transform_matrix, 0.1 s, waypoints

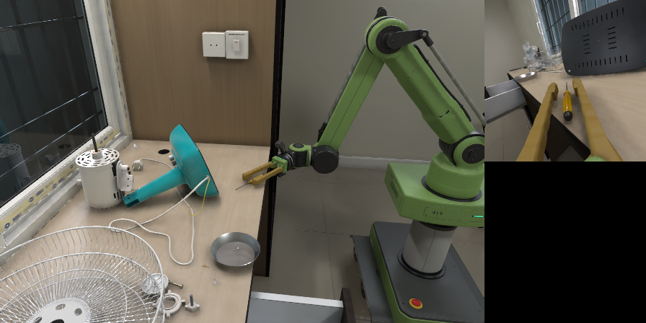R 256 -748 20, 78 -62 1, -62 -78 0, 32. Camera 1252 -644 606, -88 -12 -46, -13 99 0
matrix: -0.009 -0.620 0.784 0.256 0.003 -0.784 -0.620 -0.748 1.000 -0.003 0.009 0.020; gripper: 0.032

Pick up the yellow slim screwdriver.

matrix: -0.003 -0.609 0.794 0.256 0.000 -0.794 -0.609 -0.748 1.000 -0.002 0.002 0.019
